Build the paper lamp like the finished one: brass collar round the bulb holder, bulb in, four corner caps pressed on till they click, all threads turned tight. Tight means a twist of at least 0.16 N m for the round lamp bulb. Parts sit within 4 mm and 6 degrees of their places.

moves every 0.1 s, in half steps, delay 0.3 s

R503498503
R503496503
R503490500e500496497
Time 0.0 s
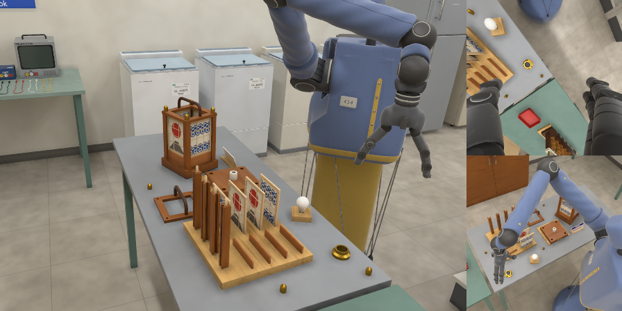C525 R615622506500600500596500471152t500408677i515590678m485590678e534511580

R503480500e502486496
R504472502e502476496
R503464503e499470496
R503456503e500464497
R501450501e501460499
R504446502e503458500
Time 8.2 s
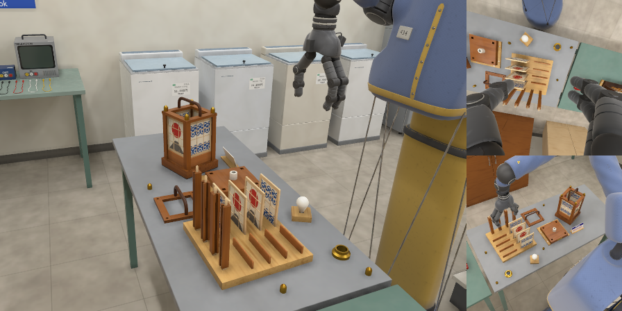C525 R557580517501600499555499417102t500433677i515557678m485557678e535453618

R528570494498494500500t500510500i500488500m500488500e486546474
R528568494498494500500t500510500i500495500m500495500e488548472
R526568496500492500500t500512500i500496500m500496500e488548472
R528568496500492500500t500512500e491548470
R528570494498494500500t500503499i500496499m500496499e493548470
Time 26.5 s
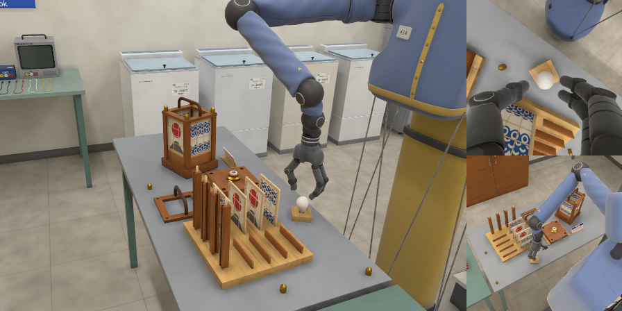C525 R567677565500600500580500440056t500460676i515538678m485539678e508537638

hold
hold
R502516496
R502532494
R502540496
R502536496
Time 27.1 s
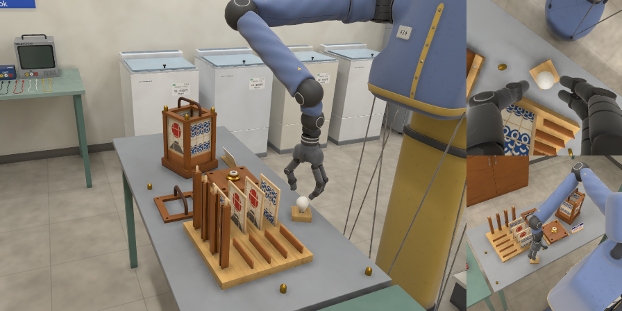C525 R567677565500600500580500440056t500460676i515538678m485539678e508537638

R502532498e502520500
R504526500
R504514500
hold
hold
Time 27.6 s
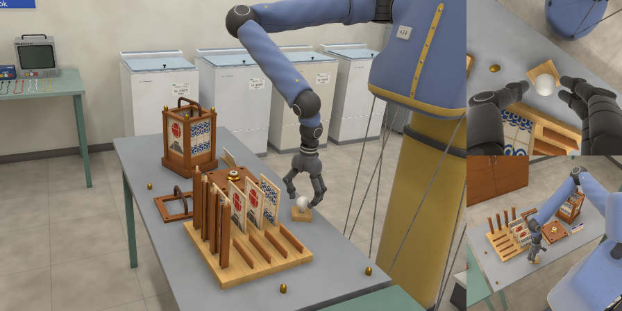C525 R567687564500600500580500440056t500460676i515538678m485539678e509544637

Rt500504500i500495500m500496500
Rt500505500m500495500
Ri500495500m500495500
Rt500505500i500495500m500495500
Rt500505500i500495500m500495500
Rt500505500i500495500m500495500
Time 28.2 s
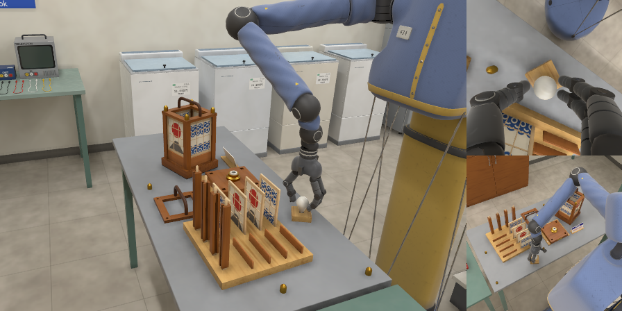C525 R567689564500600500580500440049t500464676i515534678m485535678e510545636

Rt500504500i500495500m500495500
Rt500499500i500499500m500495500
Rt500505499i500496499m500497499
Rt500511497i500493498m500494498
Ri500493498
Rm500494498
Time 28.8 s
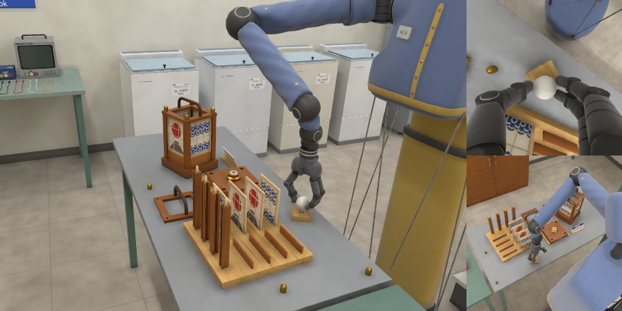C525 R567689564500600500580500440039t500467677i515529679m485528678e510545636

Rt500510497i500491498m500492498
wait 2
R502478498
R502458500
R500436502500496500500t500511497
R494426508500486500500i500491497m500492498
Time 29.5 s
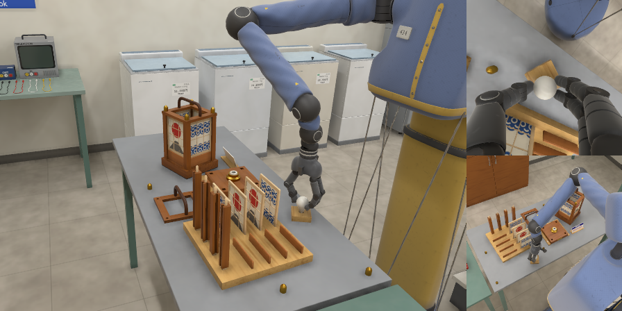C525 R567689565500600500580500440036t500470676i515528678m485528678e510545636

R474440522500460500500t500512497i500490497m500491498e489436536
R457464539502432500500t500514496i500489497m500490497
R447478547502418500500
R443482549500414500500e491456568
R445482547500416500500m500490497e495454562
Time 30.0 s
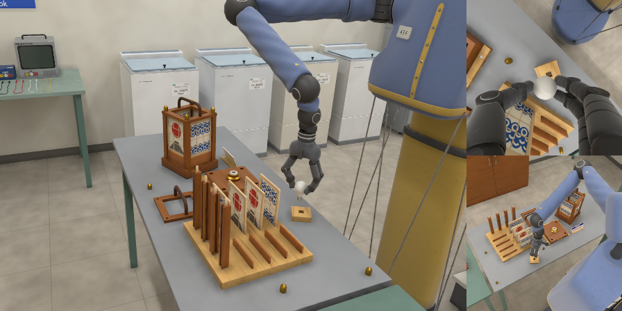C525 R563674568500600499590500457036t500470676i515528678m485528678e508533641

R447482547500416500500e497456562
R447480545500414502500e499458562
R445480547500414502500e501458562
R447484547502416500500e503464556
R443480547500416502500e505460558
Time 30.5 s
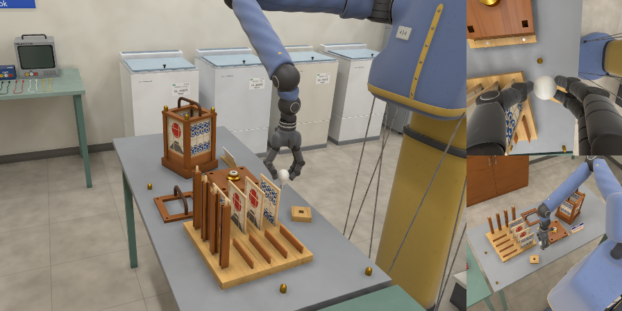C525 R548669581501600500595500533036t500470676i515528678m485528678e506521657

R445480547500414502500e507462554
R445480547500414502500e507460554
R447482547500416500500e509464550
R445480547500416500500e511464546
R447484547500414500500e511468544
